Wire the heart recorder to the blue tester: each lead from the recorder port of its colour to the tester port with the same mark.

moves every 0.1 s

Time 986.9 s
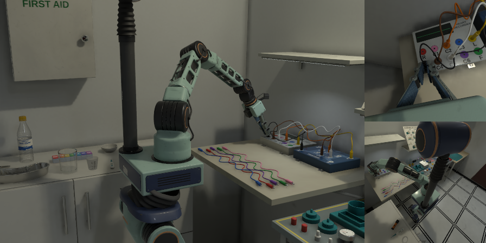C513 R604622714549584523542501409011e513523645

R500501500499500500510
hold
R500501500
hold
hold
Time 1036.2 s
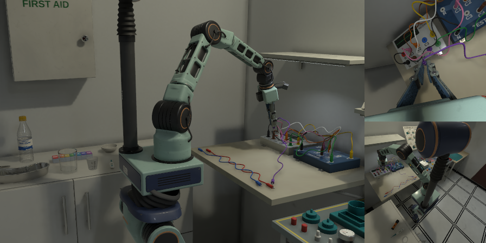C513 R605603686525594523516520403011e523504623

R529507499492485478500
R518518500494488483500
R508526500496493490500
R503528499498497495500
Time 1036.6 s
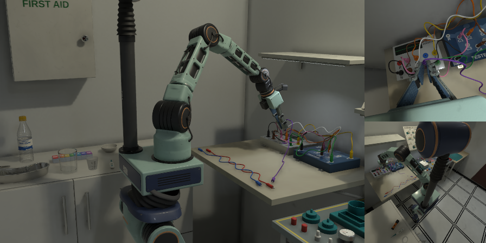C513 R617607686547586522540502408011e522507627

R500522499
R499514499
hold
hold
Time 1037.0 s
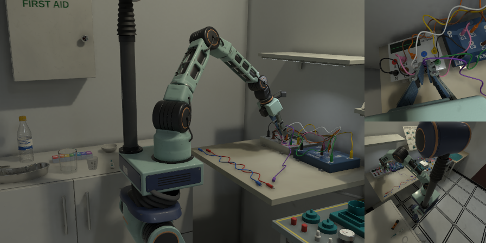C513 R617615686549585522541500409011e522509629

R500500500
hold
hold
hold
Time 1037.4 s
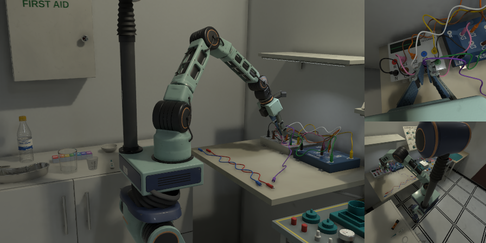C513 R617615686548585522541500409011e522509629

hold
hold
R499504499
R498508498
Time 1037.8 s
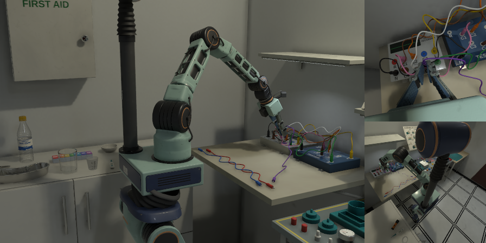C513 R617615686549585522541500409011e522509630

R501509500
R506507503
R511504505
R512501505
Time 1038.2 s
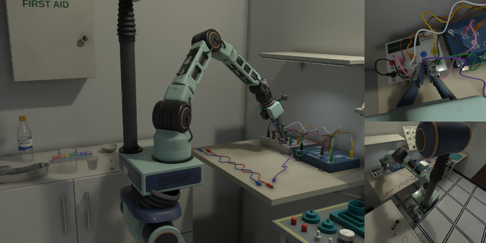C513 R619619686548585521541500409011e525512631

R509497504
R505494502
R496494499
R490496496
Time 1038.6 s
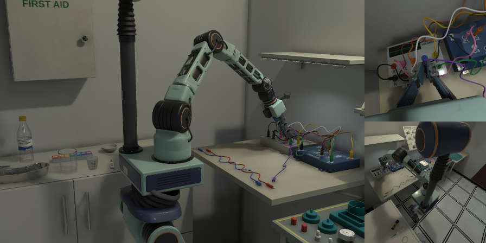C513 R622617688548585522541500409011e526512631

R488498495
R491498495
R495499497
hold
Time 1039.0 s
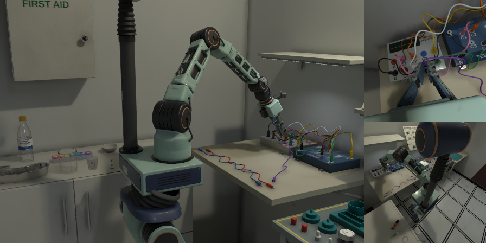C513 R617616686549585522541500409011e523509629

hold
hold
R500500500
hold
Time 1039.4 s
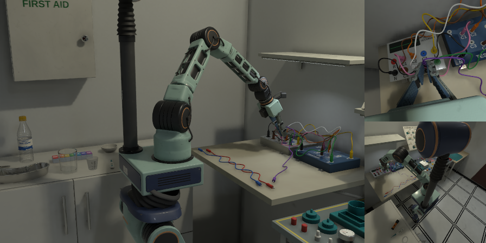C513 R617616686548585522541500409011e523509630

hold
hold
hold
R500501500501500499500
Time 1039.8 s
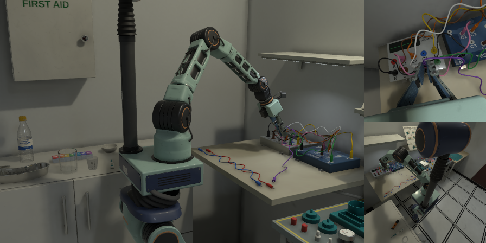C513 R617616686548585522541500409011e523509630

R500503500501500498500
R499505500
R500506500
R500507500
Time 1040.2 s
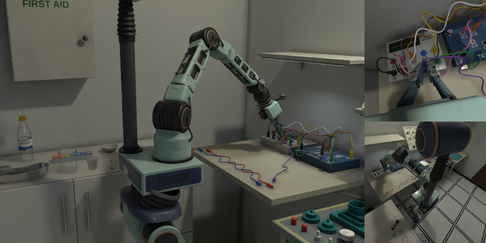C513 R617618686550584522541500409011e522510630

R500508500
R500509500
R499511499
R499513499499500502500
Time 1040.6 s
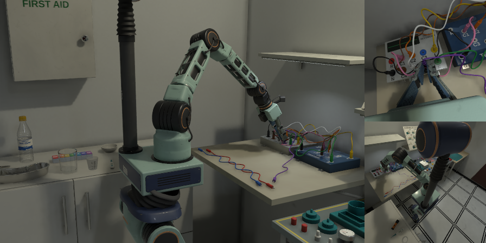C513 R617621686551583523541500409011e523511631

R498514499
R498515499499500503500
R498515499
hold
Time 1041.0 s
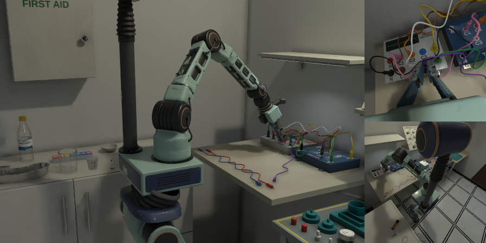C513 R617622686550583523541501409011e524512631

R498510499
R498505499499500501500
R499501500499500500500
R499500500
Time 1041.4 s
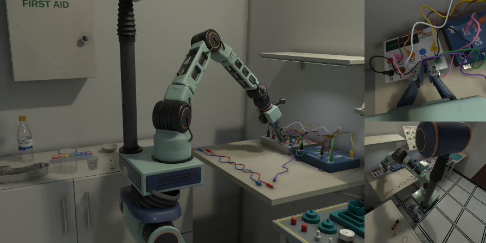C513 R617622686550583523541500409011e523512632

hold
hold
R499500500500500500510
hold
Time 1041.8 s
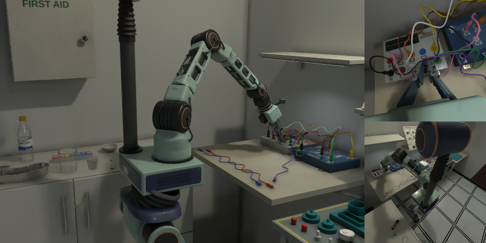C513 R617622686550583523541500409013e523512632

hold
hold
hold
hold
R498495498
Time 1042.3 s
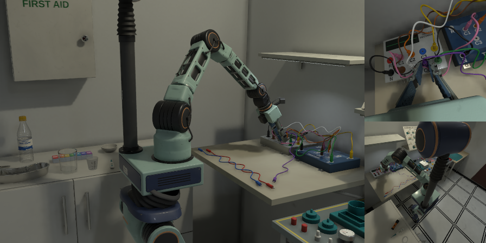C513 R617622686550583523541500409021e523512632

R494489497
R489477495
R485467493499499501500
R482460490497498503500
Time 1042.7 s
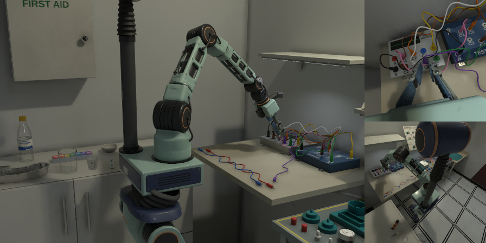C513 R613615684550583523541500409021e518505627

R483461486494497506500
R484476477487494512500
R486492465481491517500e514499491
R487506453477489521500e522507498
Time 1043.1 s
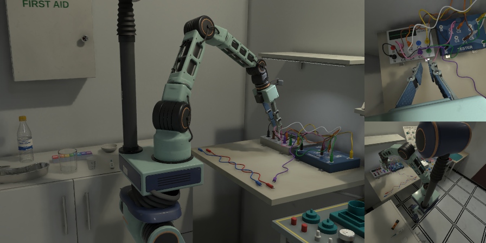C513 R605602673535593511550492414021e517499619

R486516443475487523500e528513503
R486522436474487524500e530518507
R485524434474488524500e530523510
R485524434474488524500e530528512
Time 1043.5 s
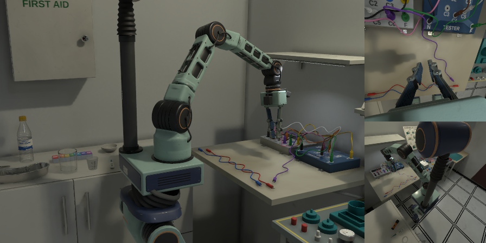C513 R599609647503598479569483430021e529506621

R487523435474487524500e530533515
R489523438475488524500
R491525441475488524500
R493526448475488523500
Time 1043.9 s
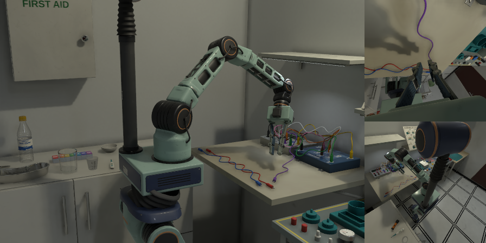C513 R594619621478580444586489450021e542520627

R494526456476489521500
R496520470482491516500
R498514483489494510500
R499506493495497505500
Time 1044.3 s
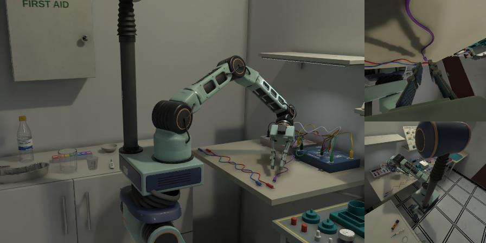C513 R593627607470555422593499464021e549538633

R499502498
hold
hold
R498501495
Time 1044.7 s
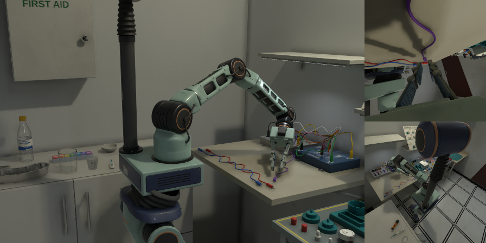C513 R593628606470553421594500465021e550539633

R495503489
R493505483
R493507481
R494510483
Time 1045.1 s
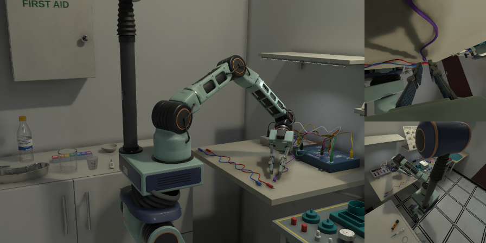C513 R590630600470553421594500465021e549536632

R496512489500499500500
R498510494
R499506498
R500503499
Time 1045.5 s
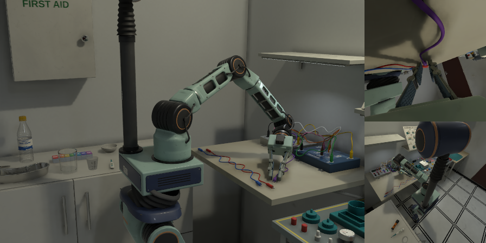C513 R589634597471553420594500466021e549537632

hold
R500502500500500500490
R500502500500500500490
R500502499500500500490
R499502500501500500484
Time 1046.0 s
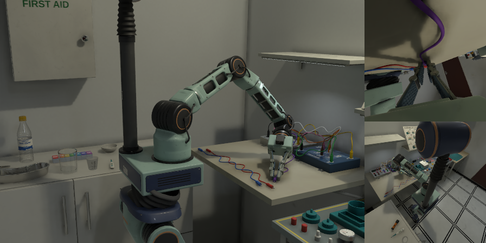C513 R589634596471553420594500466012e549537632

R499502500
hold
hold
hold
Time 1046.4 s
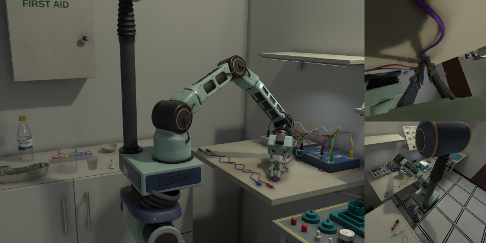C513 R589634596471553420594500466011e549537632

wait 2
R499498500
R500494501502501498500
R506485503506504493500
R512476507512506488500
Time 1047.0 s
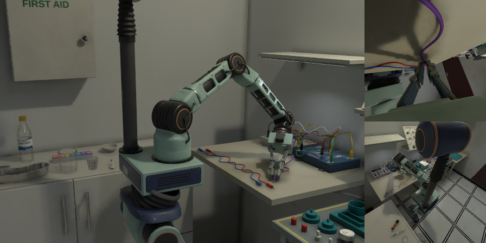C513 R590631597472557423593497464011e548532630

R520469511518508483500
R528465516522509478500
R533466518524510475500e477452470
R533469518524509475500
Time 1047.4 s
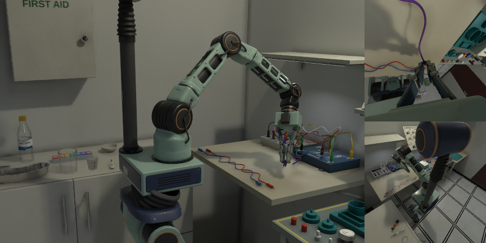C513 R601617603486585449584483448011e540511618

R529474517524509475500
R526479515524509475500
R526483515526509476500
R528487516526509477500
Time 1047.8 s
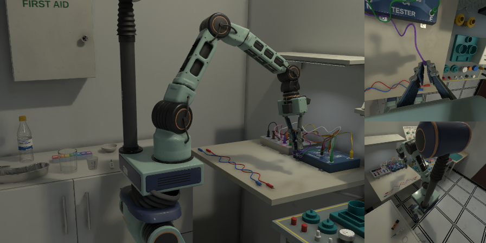C513 R613608610515597483568477430011e529496604

R534490519526510478500
R541492523526510480500
R550494526523510483500
R556495529519509487500
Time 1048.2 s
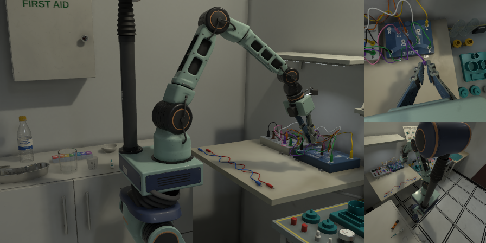C513 R630604620543589514550489414011e529493595

R560497532514507491500
R559500533510504494500
R551507530506503498500
R540514523503501500500
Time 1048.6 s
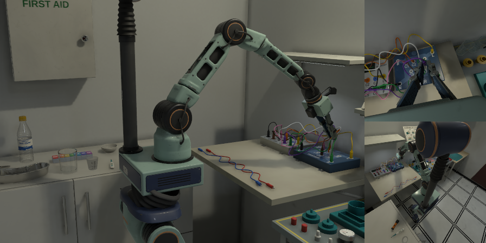C513 R655604633552583522542499409011e545504599

R525523516501500502500
R512528508499500503500
R504524504499500502500
R501515502
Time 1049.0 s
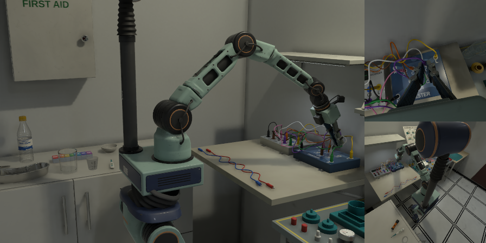C513 R662612637549584522541500409011e553513603

R500507500500500501500
hold
hold
hold
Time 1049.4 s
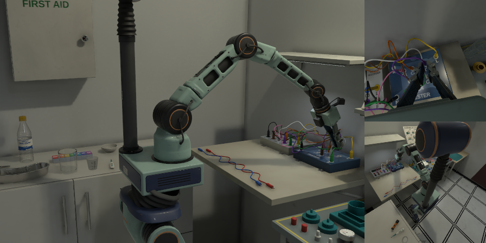C513 R662615637549585522541500409011e554514603

R500506500499499500500
R499510500498499500500
R500510500
R500508500
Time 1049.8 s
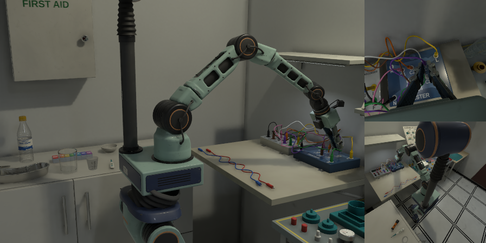C513 R662617637548585521542499409011e555515604

R500508500
R500509500
R500511500
R499515500
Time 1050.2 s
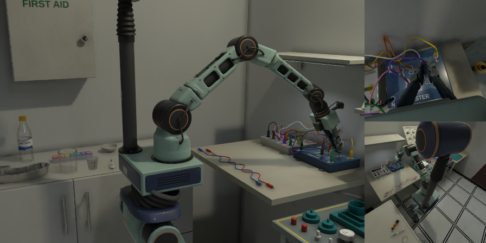C513 R662619637549584521542498409011e555516604

R498518500499500502500
R498517499
R497517499498500504500
R497518499
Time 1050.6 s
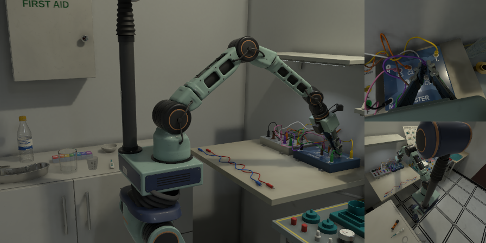C513 R662622637549585521542498409011e556517604

hold
R497512499
R498508500500500502500
R499503500500500500500
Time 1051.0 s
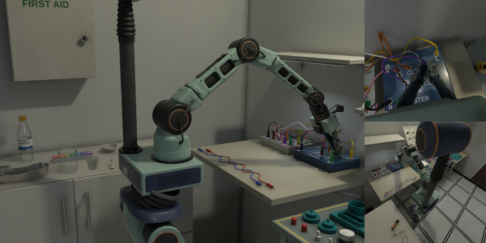C513 R663622637549585521542498409011e556518604

R499502500
hold
hold
R499502500500500501510
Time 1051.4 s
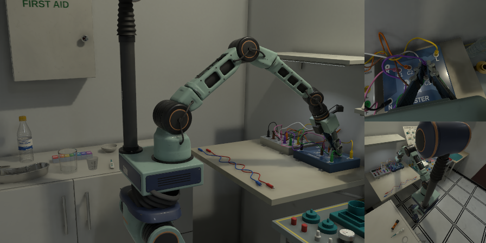C513 R662622637549585521542498409011e556517604

hold
hold
hold
hold
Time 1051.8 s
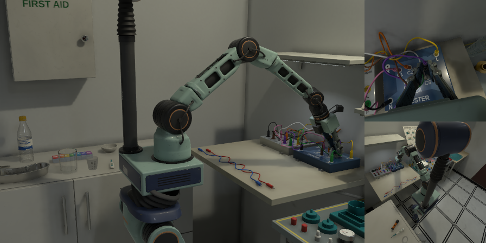C513 R662622638549585521542498409020e556517604

hold
R497498499
R494491497e492492502
R489480495
R484468493
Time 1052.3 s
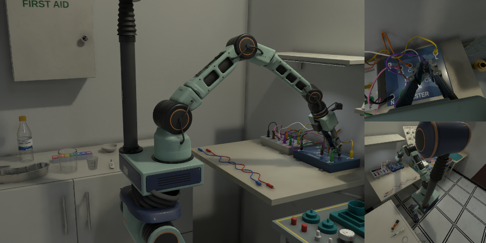C513 R660618637549585521542498409021e553514604

R479459490498499500500
R474456489496497501500
R464464485491493504500
R455477479485489506500
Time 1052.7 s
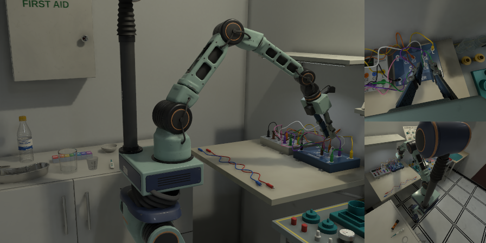C513 R648601631546587518547493412021e540501601

R449494476479485508500
R446508474475483509500
R446517474473482510500
R447520474472481510500
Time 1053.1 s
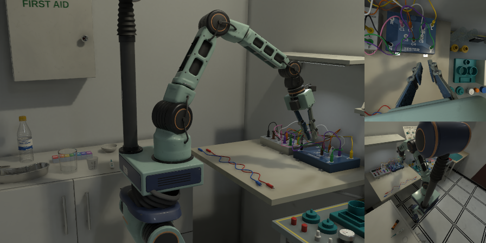C513 R625603620534594497568473432021e528494602

R451520475472480511500
R454520477472480511500
R456519477472481511500
R456518477472481511500
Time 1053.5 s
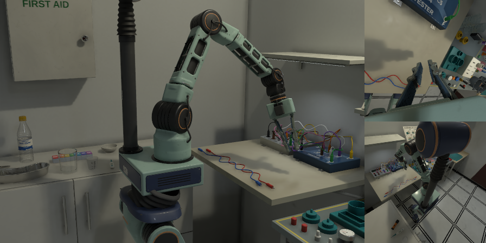C513 R604611610525591468588465469021e521495609

R455518477472481511500e486509527
R455518477472481511500
R456519478472481511500
R459522477472480511500
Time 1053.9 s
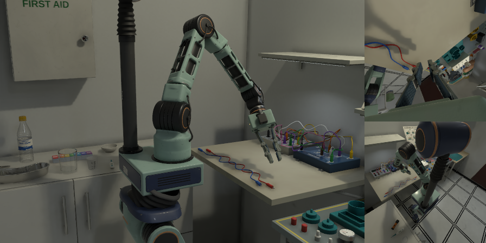C513 R587617601524578443596473504021e515499620

R466522479474481510500
R474520483476483509500
R484515489482488507500
R493509494489493505500
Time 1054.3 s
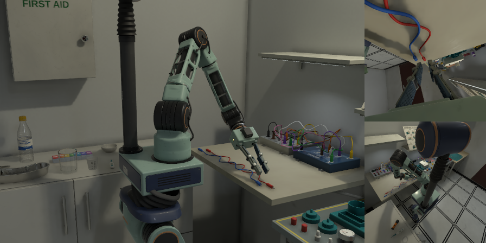C513 R574626592533557425593494537021e511510635

R497505496495497503500
R499502499499499501500
R500500500
hold
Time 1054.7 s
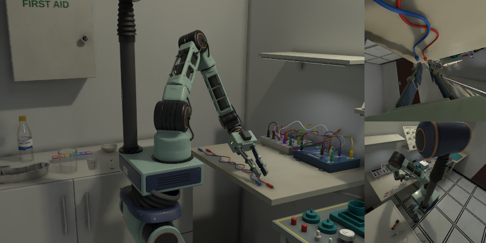C513 R573628591535553423591500541021e511512637

hold
hold
R503501495
R506503489
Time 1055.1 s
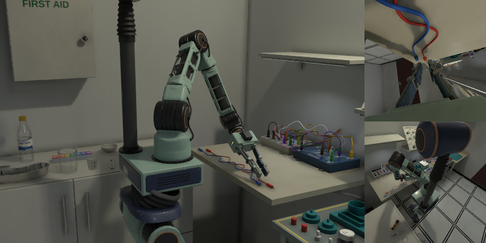C513 R574628590535553423591500541021e512512637

R508506484500501500500
R509509482
R509511485500501500500
R506511489
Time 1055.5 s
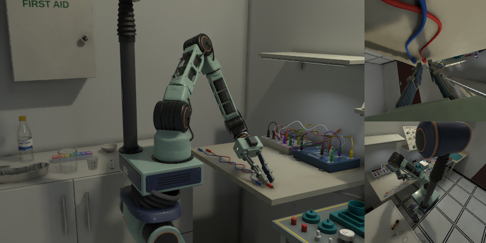C513 R578632583533553422592500540021e516516639

R503509494
R501506497
R500503500
R500503500
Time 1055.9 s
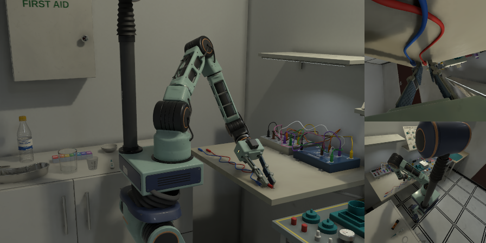C513 R578634582534553422592500540021e518518640

R500503500501500500490
R500503500501500500490
R500503500501499500490
R502503501501499500487
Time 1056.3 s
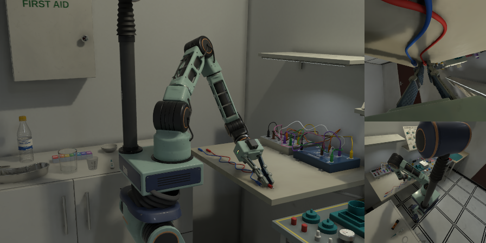C513 R577634581534553422592500540012e517518640

hold
hold
hold
hold
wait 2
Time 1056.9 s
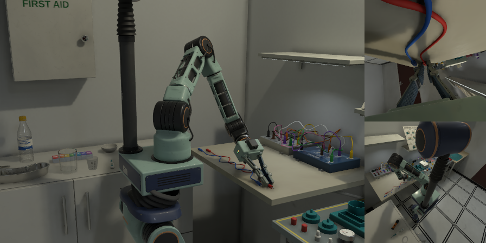C513 R577634581534553422592500540011e517518640

R502500502
R503496502502501500500
R504488504507504497500
R507480507512507494500
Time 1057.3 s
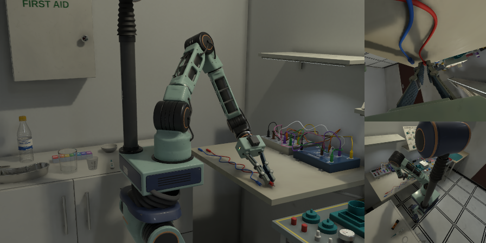C513 R579632582533556424593496537011e517514637

R513473515518511491500
R521469523523514488500
R527466532525514485500
R531466537526513484500
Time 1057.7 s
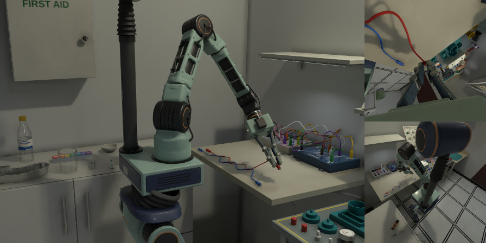C513 R589617594532575442594468510011e515498620

R532469541526512484500e489480471
R531473541527512484500e489485478
R530478542528511484500
R528483542528510485500
